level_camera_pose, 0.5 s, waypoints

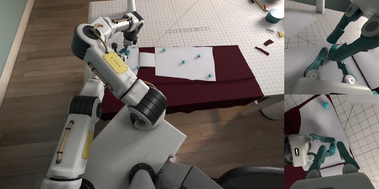R -98 637 591, -34 94 4, 12 0 99, 27. L -101 667 584, 33 32 89, 94 0 -35, 19. Camera 696, 0 91 41, 100 0 0
R475659398466594504512500599027 L475667396533532589594500465019

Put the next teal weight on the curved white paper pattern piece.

R475659398466594504512500599021
